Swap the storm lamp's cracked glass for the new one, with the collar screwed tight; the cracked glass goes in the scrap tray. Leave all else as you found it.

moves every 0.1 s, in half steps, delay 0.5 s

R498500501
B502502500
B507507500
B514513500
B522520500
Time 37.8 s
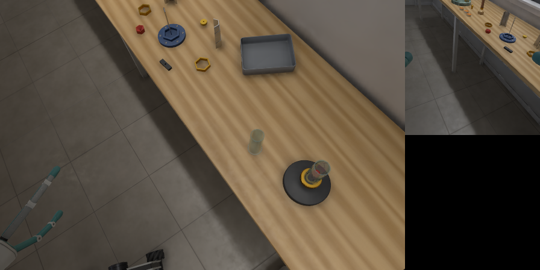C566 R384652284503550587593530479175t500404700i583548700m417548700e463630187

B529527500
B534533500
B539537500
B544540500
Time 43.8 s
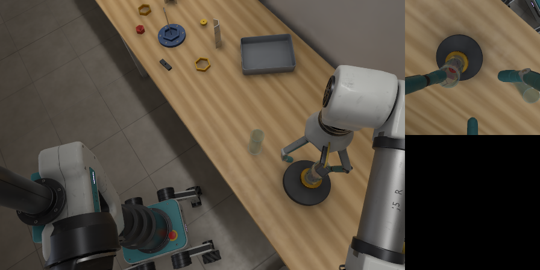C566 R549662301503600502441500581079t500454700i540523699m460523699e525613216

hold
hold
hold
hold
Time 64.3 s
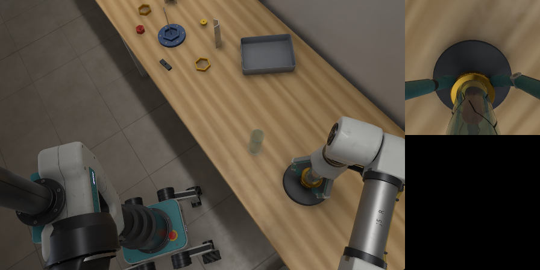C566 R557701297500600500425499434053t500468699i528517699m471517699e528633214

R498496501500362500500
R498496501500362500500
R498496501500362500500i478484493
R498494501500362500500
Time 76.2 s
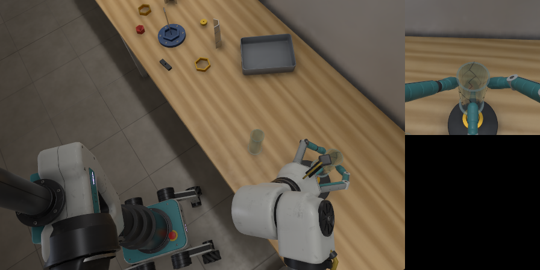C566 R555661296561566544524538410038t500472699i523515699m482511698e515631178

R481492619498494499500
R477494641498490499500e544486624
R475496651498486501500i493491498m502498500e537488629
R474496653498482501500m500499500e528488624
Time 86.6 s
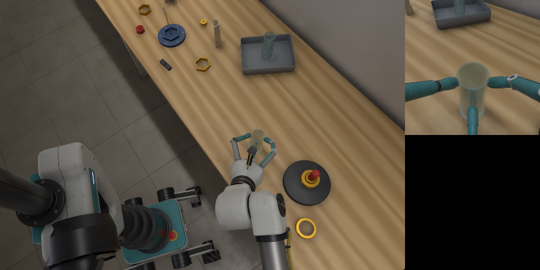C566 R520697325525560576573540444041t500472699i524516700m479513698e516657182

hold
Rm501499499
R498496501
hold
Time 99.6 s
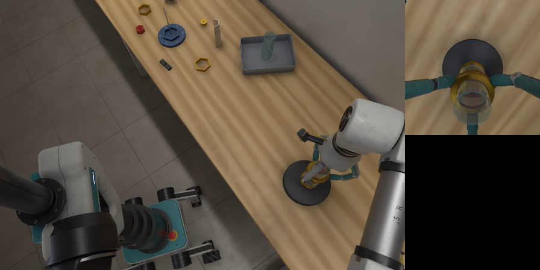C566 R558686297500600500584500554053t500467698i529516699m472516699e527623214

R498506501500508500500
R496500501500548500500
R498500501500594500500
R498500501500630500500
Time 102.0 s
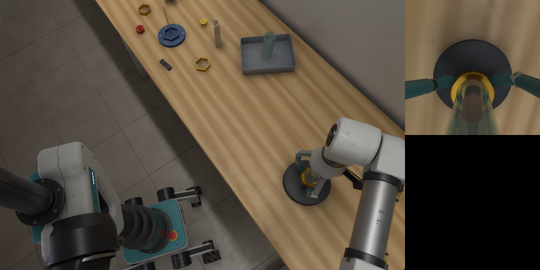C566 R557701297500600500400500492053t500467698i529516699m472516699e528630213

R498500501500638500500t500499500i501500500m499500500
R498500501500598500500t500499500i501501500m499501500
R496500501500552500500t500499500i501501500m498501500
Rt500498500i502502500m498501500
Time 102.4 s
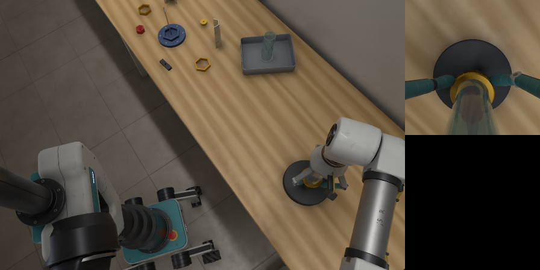C566 R557701297500600500430500572053t500466698i529516699m472516698e527629213

Rt500497500m497501500
Rt500498500i502501500
R498498501500492500500i502501500m498501500
R498496501500450500500i502501500m498501500
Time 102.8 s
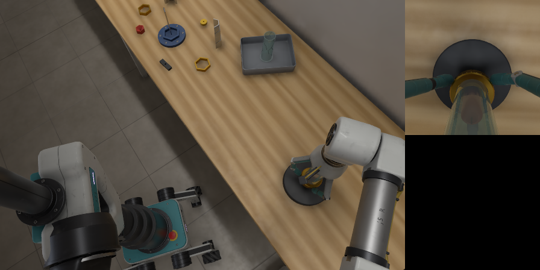C566 R557702297500600500496500600057t500464699i531517699m471518699e527628213

R498494501500404500500t500499501i502502501m498501501
R498494501500370500500
R498496501500358500500
R498498499500354500500
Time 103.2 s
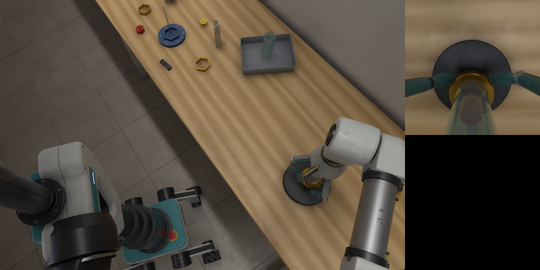C566 R557702297500600500499500600062t500462699i533518699m468519699e527628213

R498498499500354500500
R498498501500354500500e500504500
R498498501500354500500
R497498503501354498500
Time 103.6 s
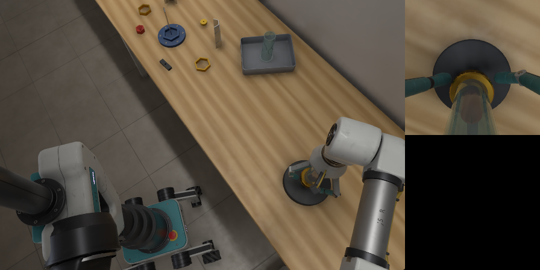C566 R557701297500600500446500584067t500461699i535520700m466520700e527628213

R498498501501356498500
R498498501501356498500
R498498501500354500500
R498498501500354500500
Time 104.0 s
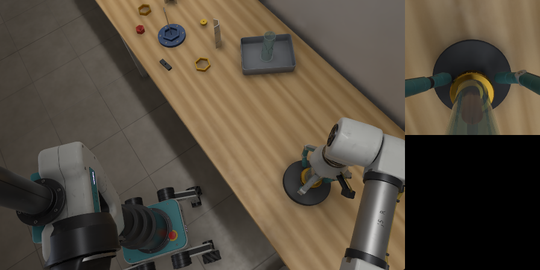C566 R557701297499600500401499512067t500461700i535520700m466520700e528630213

R498498501500354500500e500500500
R498498501500354500500
R498496501500354500500
R498498501500354500500
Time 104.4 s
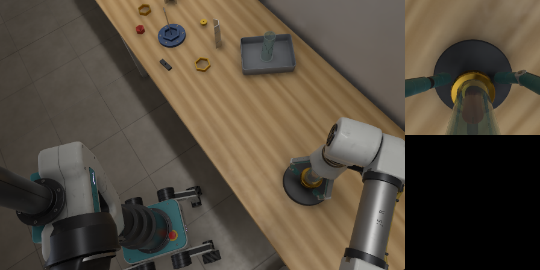C566 R557701297500600500427500431067t500461700i535520700m466520700e528630213

R498498499500354500500
R498498499501354498500
R498496501501356498500
R498498501500356500500
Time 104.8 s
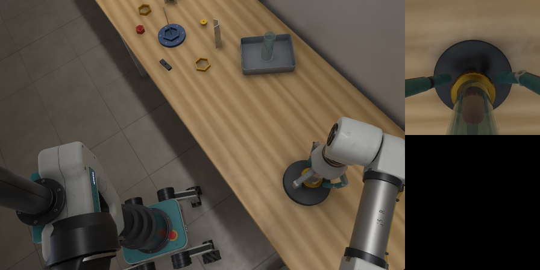C566 R557701297500600500507500400067t500461700i535520700m466520700e528630213

R498498501500354500500
R498498501500354500500
R498496501500370500500t500503500i497498500m503499500e500498500
R498498501500452500500t500508500i492496500m507496500
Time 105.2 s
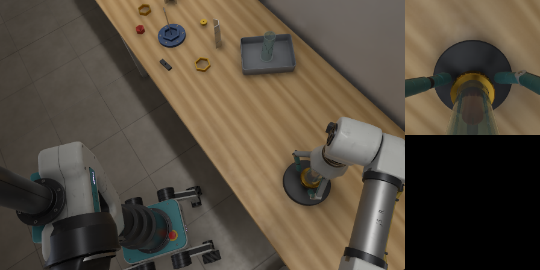C566 R557701297500600500581500442067t500461700i535520700m466520700e528631213

R497498503500546500500t500512500i489494500m510494500
R498498501500614500500t500502499i497498499m503498499
R498498501500638500500t500508498i490494497m511492497
R498498501500644500500t500516496i481489494m520486494
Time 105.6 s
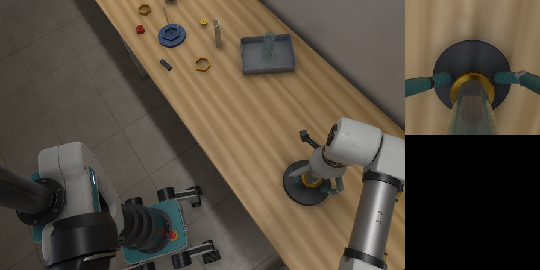C566 R557701297500600500597500525067t500461700i535520700m466520700e528632213

R498498501500646500500t500520495i476487492m524484492
R498498501500646500500i477487493
R498498501500646500500t500518495e500494500
R498496501500646500500m523483492
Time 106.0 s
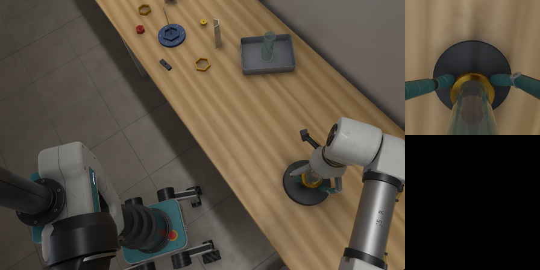C566 R557701297500600500600500502056t500466699i529517700m470518700e528632213

R498496501498646499500
R496496501500646500500
R496496501500646500500
R496496501500646500500
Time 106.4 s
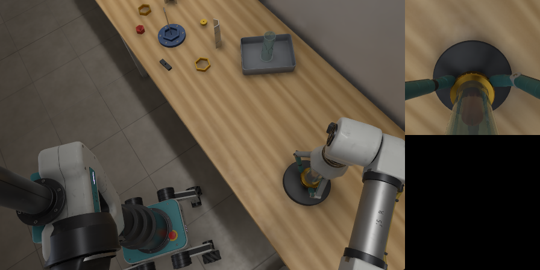C566 R557702297500600500565500424053t500468699i528516699m472518699e528632213

R497496503500646500500
R497496503500646500500i476488493m522483493
R497496503500646500500e499492502
R497496503500646500500
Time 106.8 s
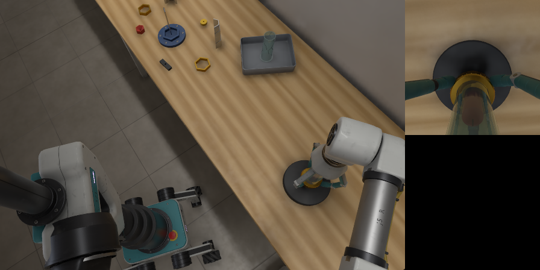C566 R558702297500600500483500401053t500468698i528516699m472518699e528631213

R497496503500646500500
R497496503500646500500
R497496503500646500500
R497496503498646499500i476489493m522482493
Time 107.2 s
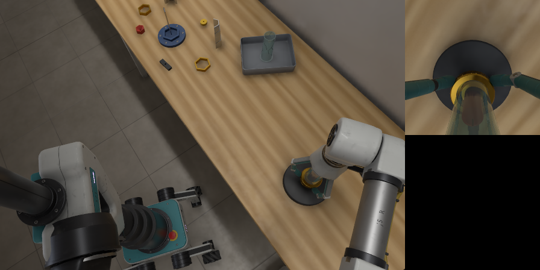C566 R557702297500600500413500450053t500468698i528516699m472518699e528631213

R497496503498646499500t500514497i482491495m517486495
R499496504498646499500t500505499i494497499m506496499
R499496502501638498500t500499500i501500500m500501500
R499496502501596498500i501501500m499501500
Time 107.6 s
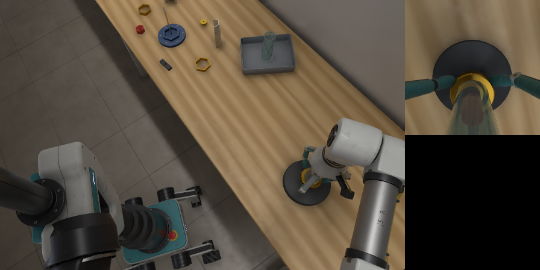C566 R557702297500600500406499535053t500467698i528516699m472518699e527629213

R498496501500550500500t500499500i501502500m498501500
R498498501t500499500i501502500m498501500
R498498501500504500500t500497500i503502500m497502500
Rt500497500
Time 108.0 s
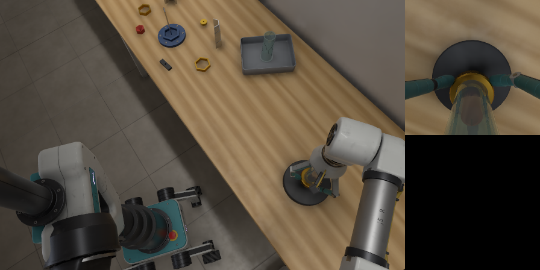C566 R557702297500600500467500595054t500466699i529516699m471518699e527629214

Ri502501500m498501500
Ri501501500m498500500
Ri501501500
R498498501500474500500
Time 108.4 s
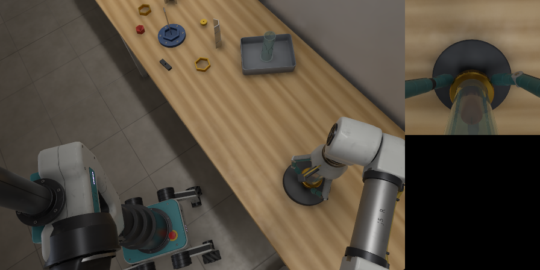C566 R557702297500600500499500600059t500464699i531518699m469519699e527628214

R498498501500426500500t500499500e500500500
R498498501500384500500t500499500
R498498501500362500500t500499501
R496498501500356500500
R498498501500356500500
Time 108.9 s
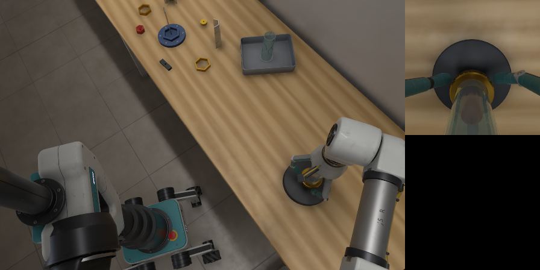C566 R557702297500600500499500600065t500461699i534519699m466520699e527628213

R498498499501354498500
R498496501501354498500
R498498501501354498500
R498498501500354500500e500502500
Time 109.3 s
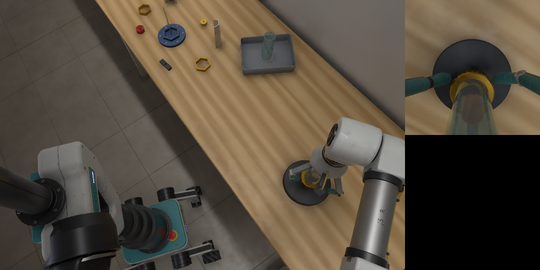C566 R557702297500600500437500578066t500460699i534519699m466520699e527629213

R498498501498354499500
R498498501500354500500
R498498501500356500500
R498498501500356500500
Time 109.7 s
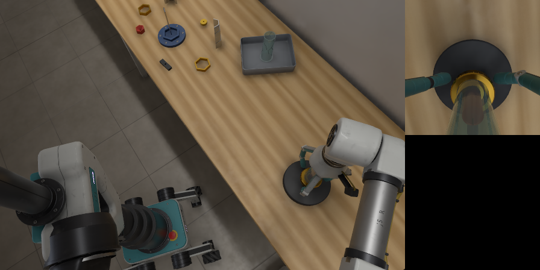C566 R557702297500600500400500501066t500460700i534519699m466520699e528630213

R498498501500354500500
R496496501500354500500
R496496501500354500500
R498496499500354500500
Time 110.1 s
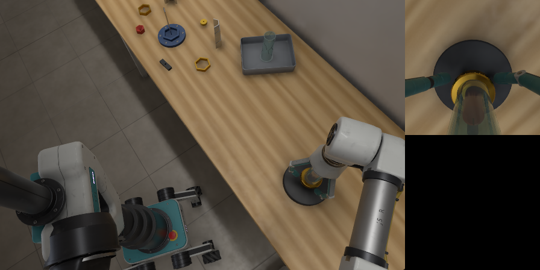C566 R557702297500600500436500423066t500460700i534519699m466520699e528630214

R498498499500354500500e499500496
R498498501500354500500
R498498501500356500500
R498498501500354500500
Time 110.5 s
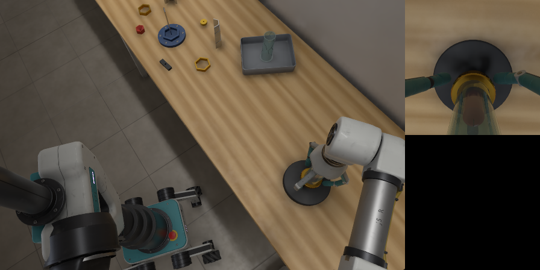C566 R557702297500600500518500402066t500460700i534519699m466520699e528631214

R498498501500354500500
R498498501500354500500
R498498501500408500500t500506500i496497500m504497500
R498498501500500500500t500511500i491495500m509494500
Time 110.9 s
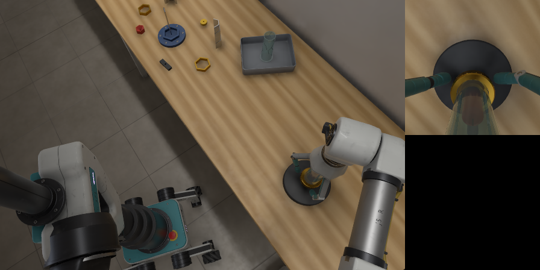C566 R557702297500600500587500451066t500460700i534519699m466520699e528631213

R498498501500586500500t500512500i490494500m510494500
R498498501500630500500t500502499i497499499m503498499e500496500
R498498501500644500500t500509497i488494497m511493497
R499498502500646500500t500516495i478488494m520487494
